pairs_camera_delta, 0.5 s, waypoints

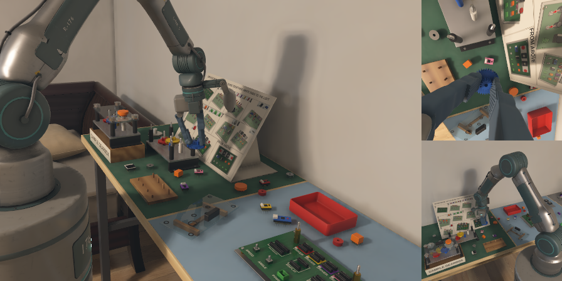R -35 1 1243, 11 94 34, 99 -10 -5, 22. Base. Camera 1363, 5 -94 -35

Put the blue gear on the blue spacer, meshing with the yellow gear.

position x=-71 y=-41 z=+106 rotation rx=+1.2 ry=-15.7 rz=-6.6 grip=-6 | base forward=+0 left=+0 turn_left=+0.0
